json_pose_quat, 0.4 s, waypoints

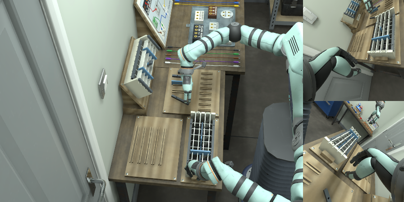R 541 -94 115, -1 5 -100, 0 100 5, 28, tips 13 19 105, 18 60 105, 3 60 105. L 480 348 188, 0 -1 -100, -77 64 0, 14, tips 13 -26 104, 18 -53 106, 3 -53 106. Base. Camera 462 1104 1523, 13 -63 -76, -99 -14 -6
{"right": {"position": [0.541, -0.094, 0.115], "rotation": [0.004, -0.002, -1.000, -0.024], "gripper": 0.028, "thumb": [0.013, 0.019, 0.105], "index": [0.018, 0.060, 0.105], "middle": [0.003, 0.060, 0.105]}, "left": {"position": [0.480, 0.348, 0.188], "rotation": [0.001, 0.423, -0.906, 0.002], "gripper": 0.014, "thumb": [0.013, -0.026, 0.104], "index": [0.018, -0.053, 0.106], "middle": [0.003, -0.053, 0.106]}, "base": [0.000, 0.000, 0.000]}

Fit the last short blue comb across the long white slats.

{"right": {"position": [0.582, -0.234, 0.113], "rotation": [-0.001, -0.001, -0.999, -0.032], "thumb": [0.013, 0.018, 0.104], "middle": [0.003, 0.059, 0.105]}, "left": {"index": [0.018, -0.053, 0.105], "middle": [0.003, -0.052, 0.105]}}
